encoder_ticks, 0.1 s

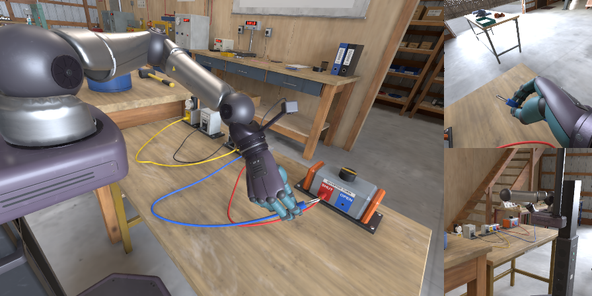R joints -33 88 -74 121 87 30 77, 380 -322 147, 49 -45 -74, -78 -61 -15, 8, tips 15 34 124, 24 58 126, 7 56 126, -10 43 55, -22 41 50. Torso joints 769. Base. Camera 31 -433 460, 62 60 -49, 73 -68 9
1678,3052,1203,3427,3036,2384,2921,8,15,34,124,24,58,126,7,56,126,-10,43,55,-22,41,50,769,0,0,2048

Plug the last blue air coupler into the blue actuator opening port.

1678,3050,1202,3427,3039,2382,2910,0,17,50,119,22,48,122,6,49,122,-11,43,55,-22,42,50,769,0,0,2048
